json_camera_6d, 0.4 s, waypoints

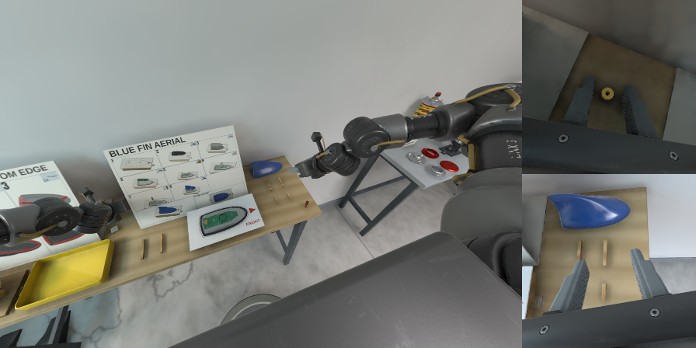R 141 -25 663, -35 7 93, 86 -39 35, 50. L -560 131 697, -34 3 94, 87 -37 33, 33. Base. Camera 626, 0 -66 -75
{"right": {"position": [0.141, -0.025, 0.663], "rotation": [-0.383, -0.920, -0.078, 0.855, -0.386, 0.346], "gripper": 0.050}, "left": {"position": [-0.560, 0.131, 0.697], "rotation": [-0.356, -0.929, -0.102, 0.870, -0.369, 0.328], "gripper": 0.033}, "base": [0.000, 0.000, 0.000]}

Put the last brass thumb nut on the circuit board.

{"right": {"position": [0.141, -0.025, 0.663], "rotation": [-0.383, -0.920, -0.078, 0.855, -0.386, 0.346], "gripper": 0.050}, "left": {"position": [-0.560, 0.131, 0.697], "rotation": [-0.355, -0.929, -0.102, 0.870, -0.369, 0.328], "gripper": 0.009}, "base": [0.000, 0.000, 0.000]}
